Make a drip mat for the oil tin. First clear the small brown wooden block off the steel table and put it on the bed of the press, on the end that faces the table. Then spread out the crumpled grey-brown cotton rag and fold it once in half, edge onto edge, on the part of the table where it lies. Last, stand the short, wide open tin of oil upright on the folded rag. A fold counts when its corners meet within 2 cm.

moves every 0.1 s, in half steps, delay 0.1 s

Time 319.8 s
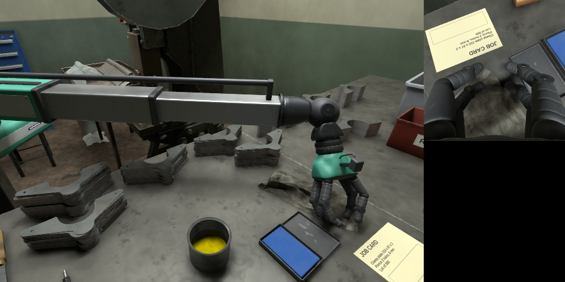C531 R574608346513581442402502481029t518477647i518522647m482523647r482477646e541558385

R506500501t500505500i500494500m500495500r500505500
R506500501t500505500i500494500m500495500r500505500
R506500501t500505500i500494500m500495500r500505500
R506500501t500505500i500494500m500495500r500505500
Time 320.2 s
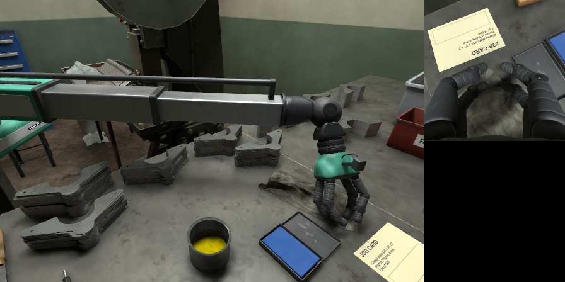C531 R575608346513581442402502481016t518484646i518516647m482518647r482482647e542558385

R506500501t500505500i500494500m500495500r500505500
R506500501t500505500i500494500m500495500r500505500
R506500501501500498500t500505500i500494500m500495500r500505500
R506500501t500505500i500494500m500495500r500505500
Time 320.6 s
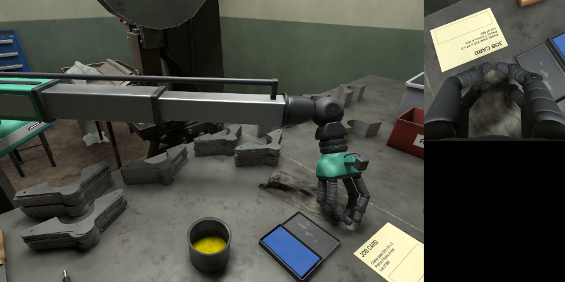C531 R577608347514581442402503481003t518490646i518509647m482512647r482488647e544558386

R504500500t500505500i500494500m500495500r500505500
R504500500t500505500i500494499m500495500r500505500
Rt500505500i500494499m500494500r500505500
Rt500506500m500494500r500506500
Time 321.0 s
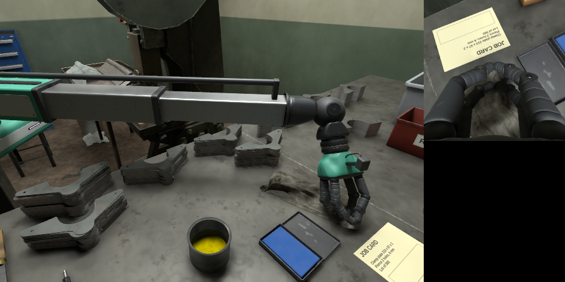C531 R578608347514581443402503481000t518493648i518506648m482508647r482493647e544558386

Rt500507499m500493499r500506499
Rt500504498m500496498r500503498
Rt500511494i500483492m500486493r500514493
Rt500519489i500471484m500474485r500526486
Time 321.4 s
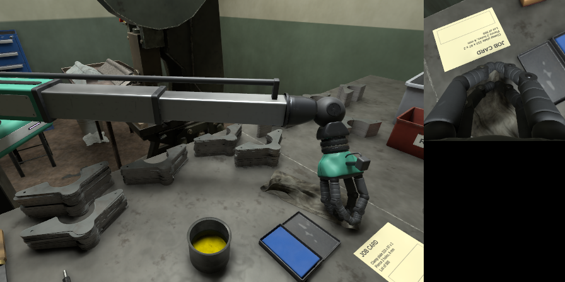C531 R578608347514581443402503481000t518495648i518507649m482505647r482495647e544558386

Rt500527483i500460473m500464476r500535477
Rt500528482i500459470m500463473r500536474
hold
Ri500459471m500463474r500536475
hold
R502498501
R502494501493500503500
R502490501490500505500
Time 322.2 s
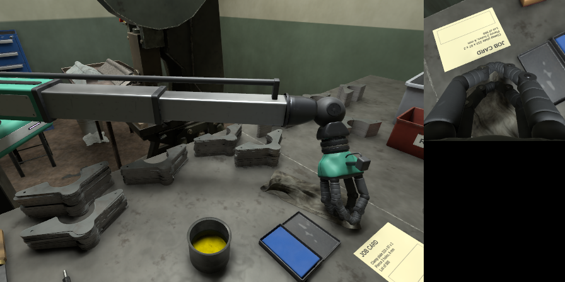C531 R578608347514580442402503481000t518497647i518506648m482505647r482496646e545558386

R502490501490500501500
R501490503494500499500
R501494503496500500500
Rt500499499i500499498m500500499r500499500
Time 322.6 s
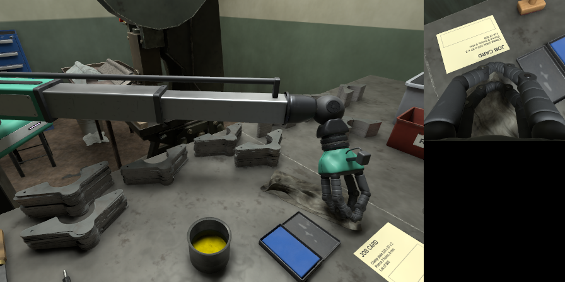C531 R578606347513577437402500481000t518497647i518506648m482505647r482496646e545559389

Rt500498499i500500498
Rt500499499i500498498m500499499r500500499
Rt500504498i500494497m500494497r500506497
R497498501t500503498i500494497m500495497r500505497
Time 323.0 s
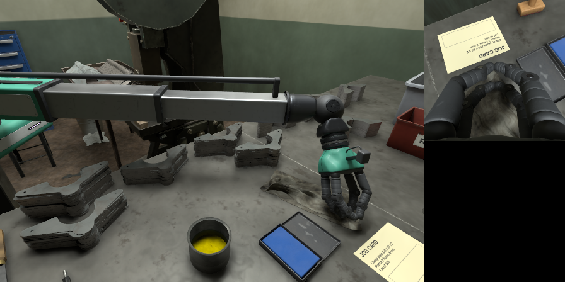C531 R578605347513576437402500481000t518494647i518507648m482507647r482493647e545559389

R495492501494500499500t500495500i500503499m500503499r500496500
R492486505489500498500t500483501i500516500m500516501r500483501
R492484505489500498500t500481500i500522500m500522500r500477500
R493488503492500498500t500483500i500519500
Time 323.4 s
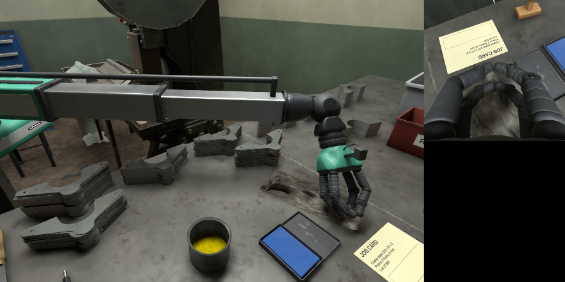C531 R577603347513573433402500480015t518483647i518514647m482515647r482485647e544559392

R496492500r500490500
Rt500496500i500504500m500504500
R500500500
hold
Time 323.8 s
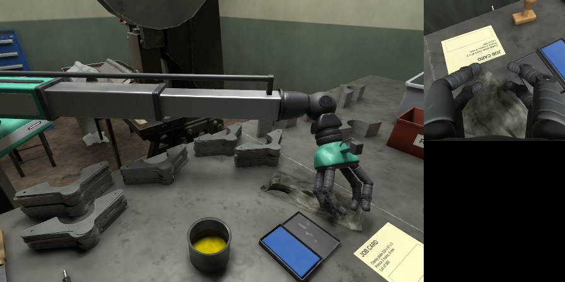C531 R576602348514571431402500480042t518471647i518529647m482529646r482471647e543558393

Rt500501500i500499500m500499500r500501500
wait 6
R501500498497486501500t500505500i500494500m500495500r500505500
R504498498497472501500
R503498499498460499500t500505500m500495500r500505500
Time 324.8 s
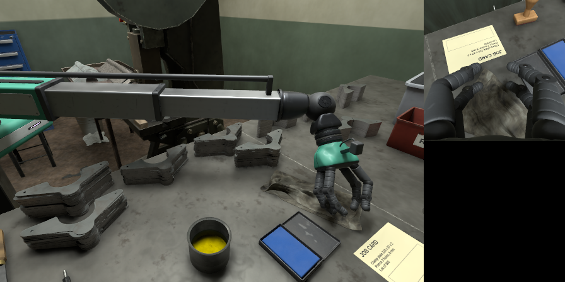C531 R577602347519570431404500473035t518475647i518525647m482526647r482474647e539559392

R504496498499450497500t500506499i500491498m500492498r500509498
R504496498498446499500t500501500i500499500m500499500r500502500
R505496499498446499500
R505498499500446500500
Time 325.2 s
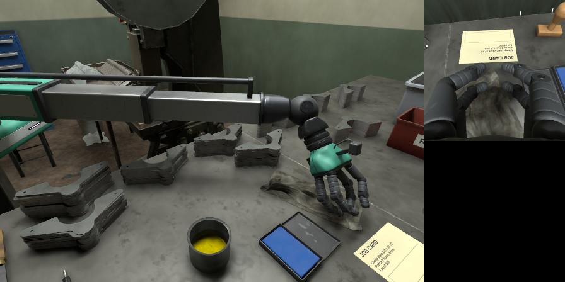C531 R578601348543569442420500440024t518479646i518520646m482520646r482480646e525559385

R504498498500446500500
R504498498499446497500r500499500
R502498497501446498500
R501500498500446500500
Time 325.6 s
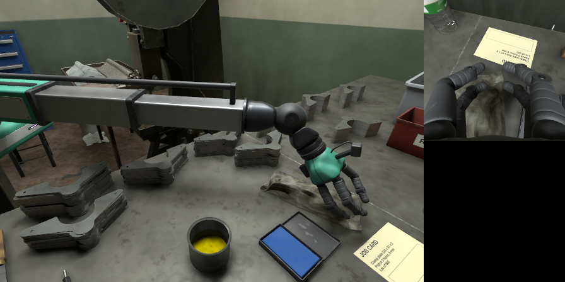C531 R580601348563569465451500413027t518478646i518521647m482522646r482478647e515558373

R504500498500444500500
R504502498500444500500
R503502499501444503500
R500504500501446503500
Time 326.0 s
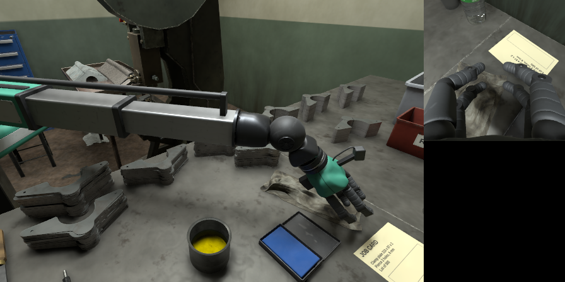C531 R581601348572569493491500400027t518478646i518522647m482522646r482478647e512559357

R502502501501446503500
R502502501499444502500
R502504501498444503500
R500504500498444503500
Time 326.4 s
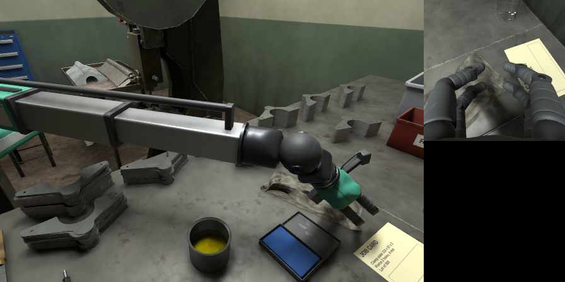C531 R581602349567570523532500405027t518478646i518522647m482522646r482478647e517559342

R500504500499448502500
R500502500499458502500
R502502501499472502500
R502502501501486503500
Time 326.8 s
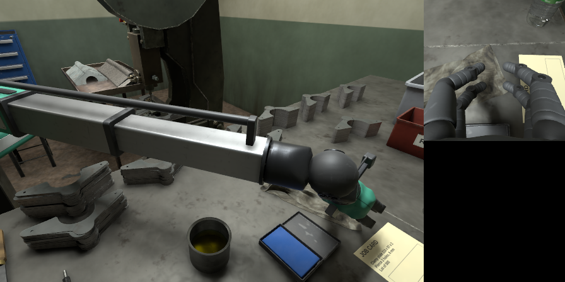C531 R580603350554572544563499422027t518478646i518522647m482522646r482478647e524559332

hold
hold
hold
R501506503497500505500
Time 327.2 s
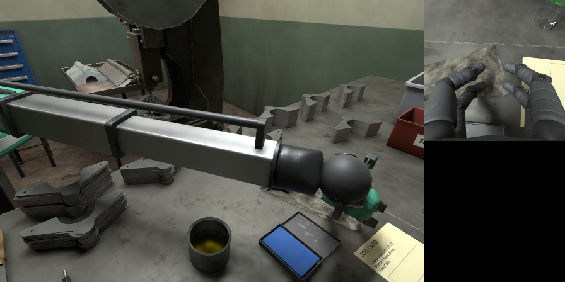C531 R580603350552572546566501425027t518478646i518522647m482522646r482478647e525559331

R501514503495500509500
R503520502493500515500
R505524503492500516500
R504518505494500513500
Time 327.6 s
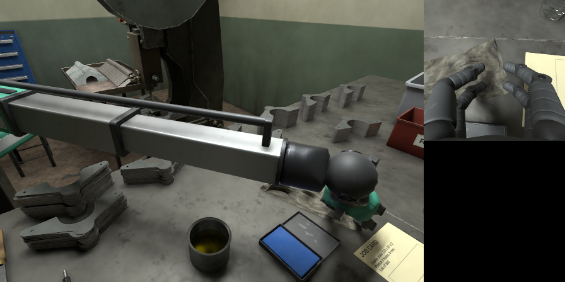C531 R581607350545579542566503425027t518478646i518522647m482522646r482478647e530558333

R502510501496500510500
R500504500
hold
hold
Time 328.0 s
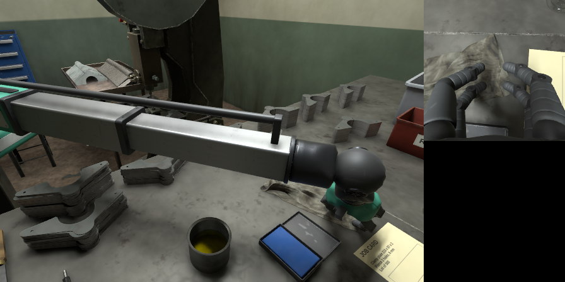C531 R581608351541581541566505425027t518478646i518522647m482522646r482478647e532558334

hold
R497500501t500505500i500495500m500495500r500505500
R496500502
R497500505t500505500i500494500r500505500
R497502505t500505500i500494500m500495500r500505500
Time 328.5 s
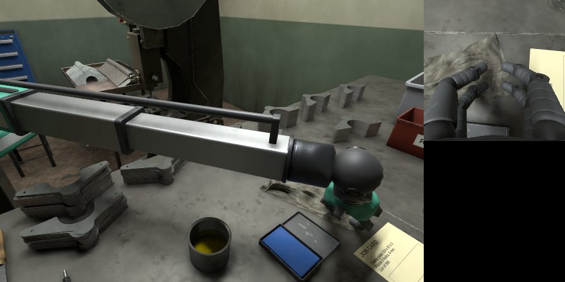C531 R580608351541581541566505425018t518483646i518517647m482518646r482482647e532558335

R495500504502500501500t500505500i500494500m500495500r500505500
R495500504t500505500i500494500r500505500
R497500505t500505500i500494500m500495500r500505500
R497500505t500505500i500494500m500495500r500506500
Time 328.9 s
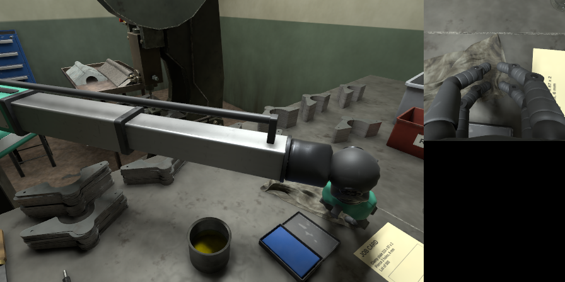C531 R579608352541581542566506425005t518489647i518510647m482514647r482488647e531559335

R497500505t500505500i500494500m500495500r500506500
R497500505t500505500i500494500m500495500r500506500
R498500503t500505500i500494499m500494500r500507499
R499500502498500499500t500506500i500494499m500494500r500507499
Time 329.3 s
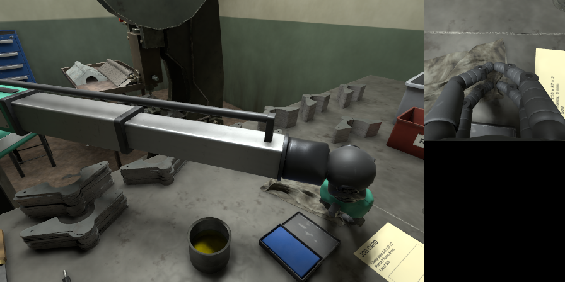C531 R579608353541581542566506425000t518493647i518506648m482511648r482492648e530559336

Rt500507499m500493499r500508499
Rt500506497i500491496m500492497r500508497
Rt500514493i500478489m500479491r500520490
Rt500522487i500466479m500467481r500532480
Rt500528482i500459471m500460474r500539472
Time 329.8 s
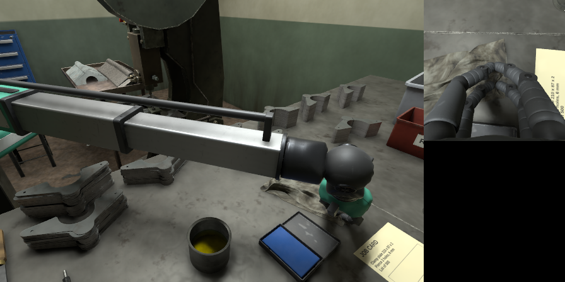C531 R578608353541581541566505425000t518496647i518506648m482509648r482493648e530559337

Rm500461474
hold
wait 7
R501494498500500493500
R502488497499502486500
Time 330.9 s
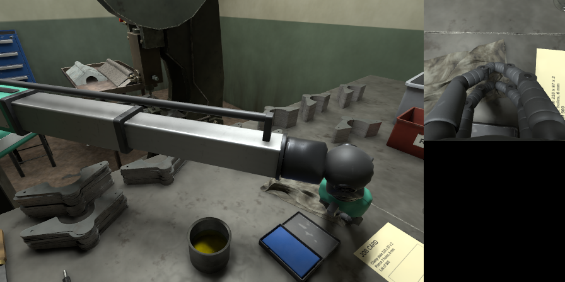C531 R578608353543580541566503425000t518496647i518506648m482509647r482493648e529559337

R500482496503502483500
R501478494508500486500
R501480494509498489500
R502486497507498493500
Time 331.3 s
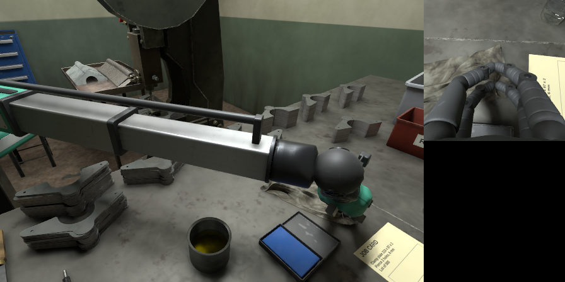C531 R579604352551573545566500425000t518496647i518506648m482509647r482493648e524559334

hold
R500498500
hold
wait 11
R506498494
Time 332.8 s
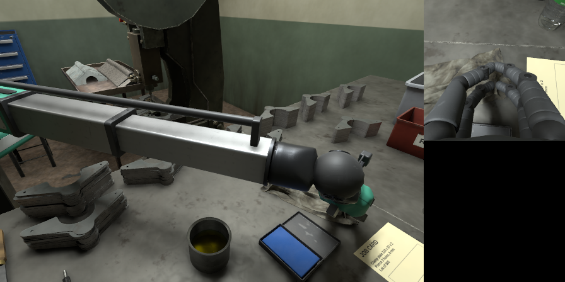C531 R579603352552572546566500425000t518496647i518506648m482509647r482493648e524559333

R512496491501498498500
R519502488500492500500
R521510489495486504500
R517512492494484506500
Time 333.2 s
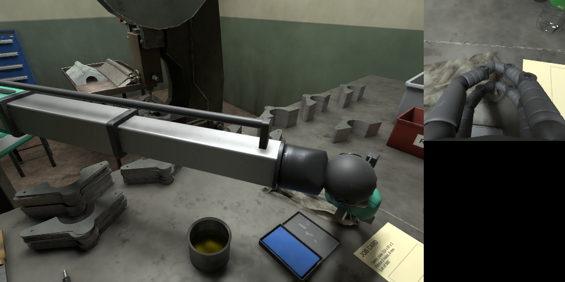C531 R583604350549573548570500429000t518496647i518506648m482509647r482493648e529559330

R509508496494486506500
R504506498
R502502501499498502500
hold
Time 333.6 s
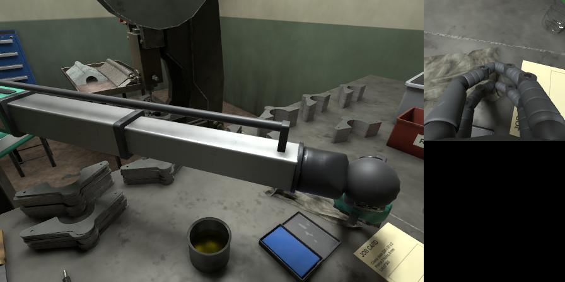C531 R584605349544575549575500434000t518496647i518506648m482509647r482493648e534559329

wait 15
Rt500525484i500461473m500463476r500538474
Rt500514491i500475484m500475486r500524485
Rt500496497i500499495m500497496r500502495
Rt500486499i500513498m500510499r500488498
Rt500487501i500514500m500512500r500487500
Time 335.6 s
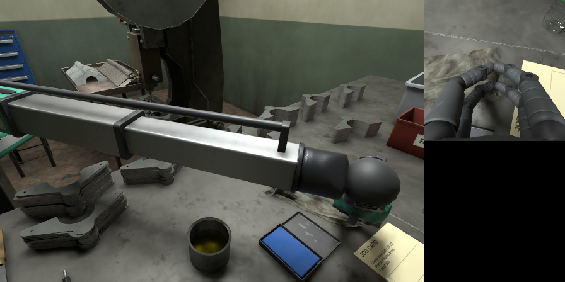C531 R584605349544575549575500434000t518491645i518507645m482509645r482491645e534559329

Rm500512501r500487501
Rt500496501m500505501r500495501
Rm500501500
Rr500501500
Rm500499500
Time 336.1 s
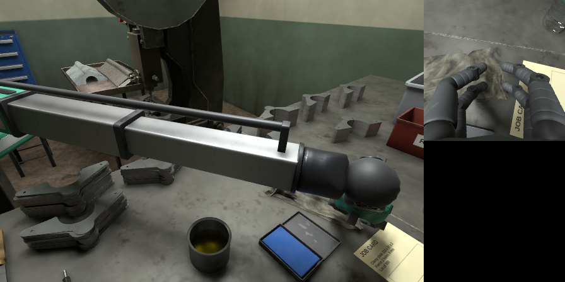C531 R584605349544575549575500434022t518481647i518519647m482519646r482481647e534559329

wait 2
R499486497507502493500
R496470495516504486500
R483456494521510480500
R467450492523516477500
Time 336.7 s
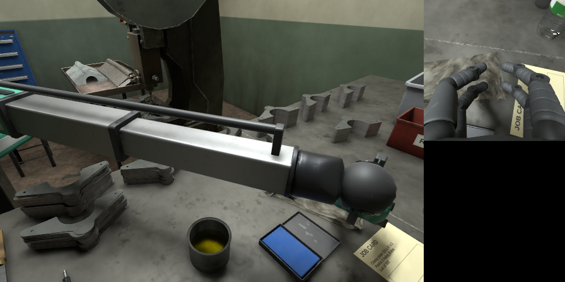C531 R583599349552566554572500431022t518481647i518519647m482519646r482481647e527559325

R441460490516528482500
R420478489508538491500
R409486489504542493500
R407488488503542495500
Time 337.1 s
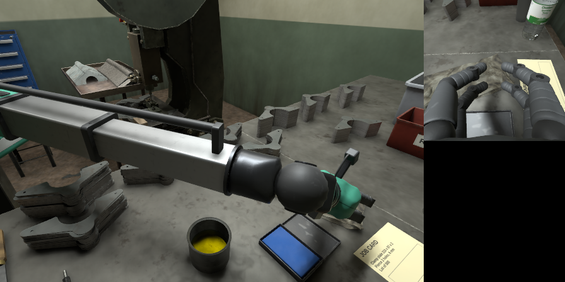C531 R567593346571555543552500414022t518481647i518519647m482519646r482481647e500559330

R409490489502542497500
R413492489502540497500
R430494492500532496500
R454496495499522497500
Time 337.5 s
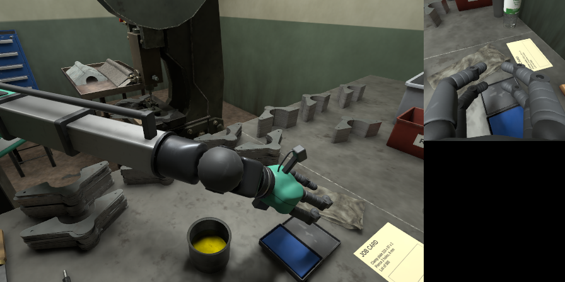C531 R548590343583552521525500403022t518481647i518519647m482519646r482481647e475558340

R478500498501512498500
hold
hold
hold
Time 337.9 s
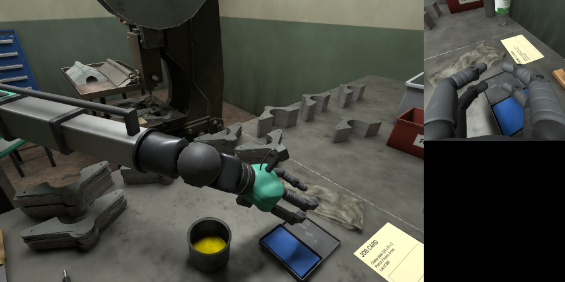C531 R546590342584551517519501402022t518481647i518519647m482519646r482481647e471559343

R479500496499504502500t500496500i500504500m500504500r500496500
R456502492499512502500t500488500i500512500m500512500r500488500
R434502485499518502500t500480500i500520500m500520500r500480500
R420504482499520502500t500476500i500525500m500525500r500475500
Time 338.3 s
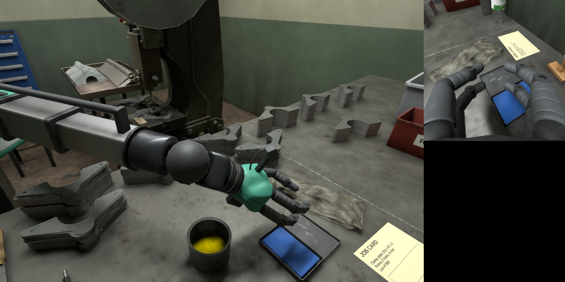C531 R537591340585552510512500401044t518469647i518529647m482529647r482470647e462558345

R413500482500522500500t500474500i500527500m500527500r500473500
R413498482498524499500t500472500i500528500m500528500r500473500
R414498480499524497500t500482499i500519499
R414496480499522497500r500490499
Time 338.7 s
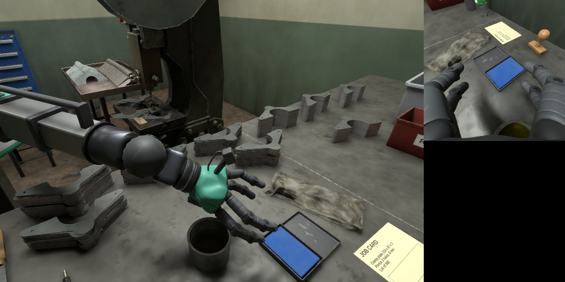C531 R517590336585552495494500400109t518436647i518562647m482562647r482439647e443558350

R414494480500522496500
R417492482500522496500
R435494484499518497500i500501500r500499500
R457496490499512497500
